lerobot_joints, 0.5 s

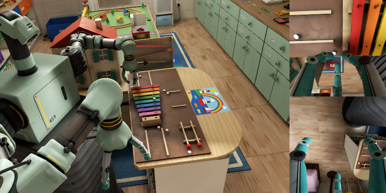R joints 103 36 -77 111 -121 132 120, 427 -148 298, 0 0 -100, 0 100 0, 142, tips 0 -82 147, 71 41 147, -71 41 147. L joints 104 126 -108 120 -134 107 -75, 130 582 72, 0 0 -100, 82 -58 0, 26, tips 0 21 147, 18 -11 147, -18 -10 147. Torso joints 339. Base. Camera 701 -541 863, -33 74 -59, 93 35 -7
{"right_j1.pos": 103.1, "right_j2.pos": 35.5, "right_j3.pos": -77.3, "right_j4.pos": 110.7, "right_j5.pos": -120.8, "right_j6.pos": 132.3, "right_j7.pos": 120.2, "right_grip.pos": 100, "right_thumb_x.pos": 0.0, "right_thumb_y.pos": -81.8, "right_thumb_z.pos": 146.7, "right_index_x.pos": 70.7, "right_index_y.pos": 40.8, "right_index_z.pos": 146.7, "right_middle_x.pos": -70.7, "right_middle_y.pos": 40.8, "right_middle_z.pos": 146.7, "left_j1.pos": 104.2, "left_j2.pos": 126.5, "left_j3.pos": -107.9, "left_j4.pos": 119.9, "left_j5.pos": -134.4, "left_j6.pos": 107.3, "left_j7.pos": -74.5, "left_grip.pos": 18, "left_thumb_x.pos": 0.0, "left_thumb_y.pos": 20.6, "left_thumb_z.pos": 146.5, "left_index_x.pos": 18.1, "left_index_y.pos": -10.6, "left_index_z.pos": 146.9, "left_middle_x.pos": -18.0, "left_middle_y.pos": -10.4, "left_middle_z.pos": 146.7, "t1.pos": 339.0, "forward.pos": 0.0, "left.pos": 0.0, "turn_left.pos": 0.0}

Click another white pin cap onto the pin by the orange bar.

{"right_j1.pos": 103.1, "right_j2.pos": 35.5, "right_j3.pos": -77.3, "right_j4.pos": 110.8, "right_j5.pos": -120.8, "right_j6.pos": 132.4, "right_j7.pos": 120.2, "right_grip.pos": 100, "right_thumb_x.pos": 0.0, "right_thumb_y.pos": -81.8, "right_thumb_z.pos": 146.7, "right_index_x.pos": 70.7, "right_index_y.pos": 40.8, "right_index_z.pos": 146.8, "right_middle_x.pos": -70.7, "right_middle_y.pos": 40.8, "right_middle_z.pos": 146.8, "left_j1.pos": 105.7, "left_j2.pos": 128.1, "left_j3.pos": -112.9, "left_j4.pos": 117.8, "left_j5.pos": -135.7, "left_j6.pos": 103.1, "left_j7.pos": -73.8, "left_grip.pos": 18, "left_thumb_x.pos": 0.0, "left_thumb_y.pos": 20.5, "left_thumb_z.pos": 146.6, "left_index_x.pos": 18.1, "left_index_y.pos": -10.8, "left_index_z.pos": 146.1, "left_middle_x.pos": -18.0, "left_middle_y.pos": -10.4, "left_middle_z.pos": 146.7, "t1.pos": 339.1, "forward.pos": 0.0, "left.pos": 0.0, "turn_left.pos": 0.0}
